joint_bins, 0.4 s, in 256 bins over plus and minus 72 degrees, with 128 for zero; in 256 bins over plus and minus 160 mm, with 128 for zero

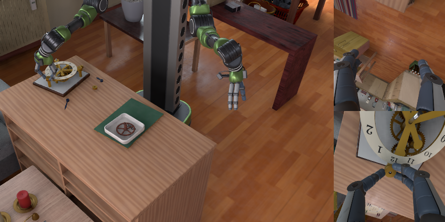R joints 0 23 64 -37 -72 -108, 635 -287 882, 0 1 -100, -41 91 1, 15, tips 0 -17 144, 12 14 146, -12 16 146. L joints 41 35 74 -29 -110 -44, 532 685 1057, 33 34 -88, -94 6 -33, 126, tips 0 75 145, 12 -74 147, -12 -74 147. Torso joints 746. Base. Camera 1762 930 2073, -67 -32 -67, -46 89 4

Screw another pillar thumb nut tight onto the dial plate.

128 130 125 127 124 135 0 128 127 128 128 129 129 128 128 128 128 128 128 128 128 128 255 128 128 128 128 128 128 128 128 128 128 128 128 128
